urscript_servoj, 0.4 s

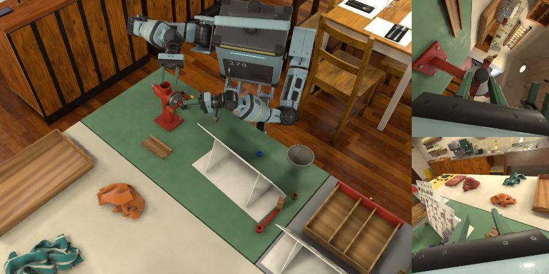R joints 148 76 -93 136 -119 63 60, 508 -284 364, 90 16 -40, 17 -98 0, 50. L joints 74 2 -57 101 -130 40 99, 468 -222 192, 23 -96 -18, 25 -12 96, 35. Torso joints 398. Base. Camera 1703 204 1501, -62 -17 -76, -26 97 0
servoj([2.5909, 1.3278, -1.6173, 2.3695, -2.0791, 1.1036, 1.0470]) # right
rq_move(140) # right
servoj([1.2998, 0.0273, -0.9997, 1.7572, -2.2682, 0.7057, 1.7261]) # left
rq_move(173) # left
set_torso([0.398])
set_base([0.000, 0.000, 0.0000])

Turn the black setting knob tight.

servoj([2.5895, 1.3287, -1.6182, 2.3683, -2.0806, 1.1017, 1.0466]) # right
servoj([1.3542, 0.0079, -1.0135, 1.6705, -2.2016, 0.6683, 1.6850]) # left
set_base([-0.001, 0.000, 0.0002])
